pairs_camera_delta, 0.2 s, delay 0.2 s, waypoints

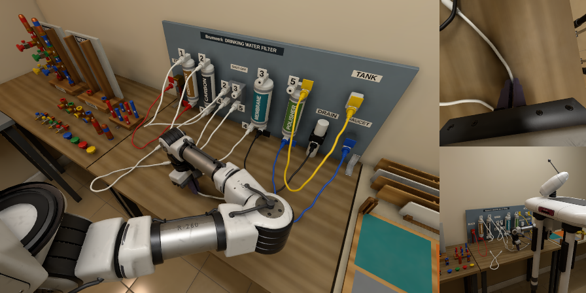R -86 155 776, 24 77 59, -58 60 -55, 5. Base. Camera 684, -4 -69 -72

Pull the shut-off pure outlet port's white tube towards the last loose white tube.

position x=-18 y=+3 z=+1 rotation rx=+0.1 ry=+1.5 rz=+1.6 grip=-5 | base forward=+0 left=+0 turn_left=+0.0
